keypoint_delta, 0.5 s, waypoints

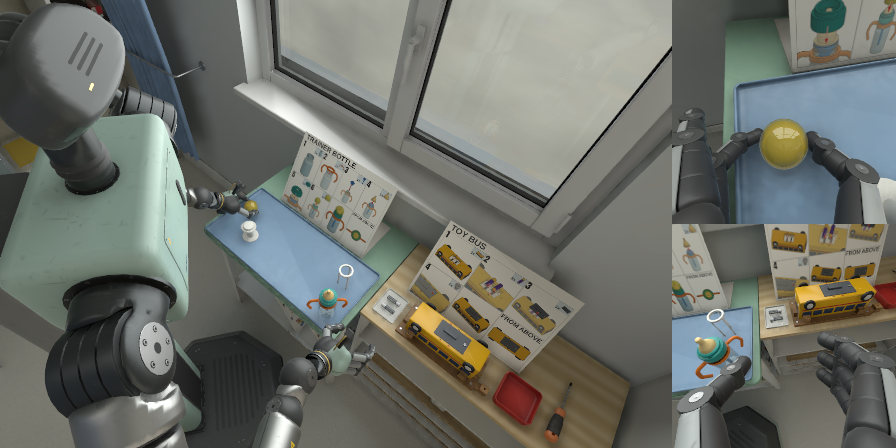R 107 928 333, 56 62 56, 70 1 -71, 76, tips 0 -48 145, 23 46 146, 0 46 147, -23 46 147. L -258 1112 924, 59 67 45, 56 5 -82, 44, tips 0 32 145, 23 -91 139, 0 -30 146, -23 -91 139. Base. Camera 1139, 5 79 61, 100 -7 0

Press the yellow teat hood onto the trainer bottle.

R500500500497500503503500497t500500500m500500500r500500500 L500462500492500512508501488t500481495i500508505m500529490r500509504 B500500500
